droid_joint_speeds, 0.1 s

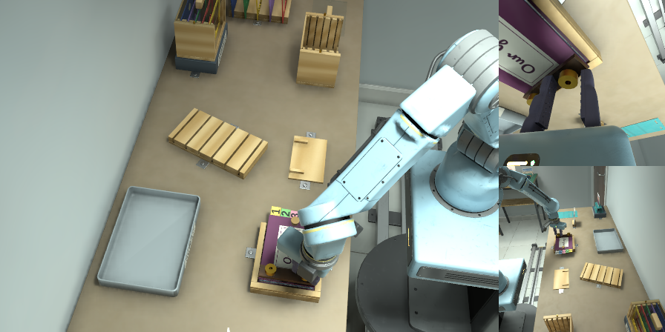R joints -52 31 -9 110 -4 46 -36, 400 333 866, 0 0 -100, -88 48 0, 32. Torso joints 444. Camera 474 866 1859, 7 -62 -78, -99 -14 3

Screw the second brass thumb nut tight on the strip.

[0.53, -0.06, 0.65, 0.10, -0.51, -0.07, -1.77, 0.56, 0.000]
